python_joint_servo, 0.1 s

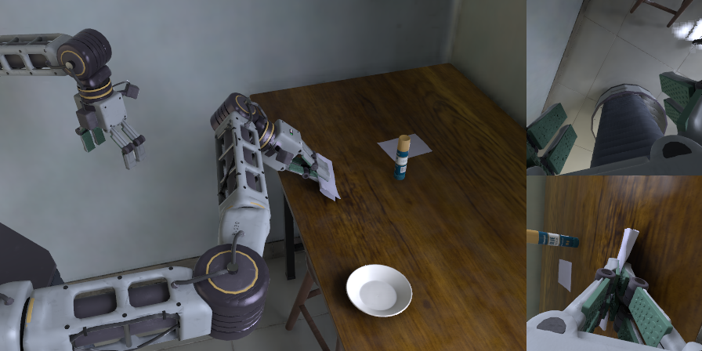R joints 77 46 -75 86 32 -96 -1, 737 -403 30, 43 -61 -67, -38 54 -75, 2. L joints 102 19 -86 94 -78 97 -104, 506 -34 98, 0 0 -100, 0 -100 0, 112. Torso joints 82. Camera -14 -795 719, 63 45 -63, 55 -84 -6
right.servo_j([1.351, 0.799, -1.306, 1.506, 0.561, -1.679, -0.025])
right.gripper.move(0.002)
left.servo_j([1.780, 0.340, -1.507, 1.647, -1.366, 1.687, -1.816])
left.gripper.move(0.112)
torso.move(0.082)

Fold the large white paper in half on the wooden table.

right.servo_j([1.351, 0.801, -1.305, 1.508, 0.562, -1.679, -0.026])
right.gripper.move(0.014)
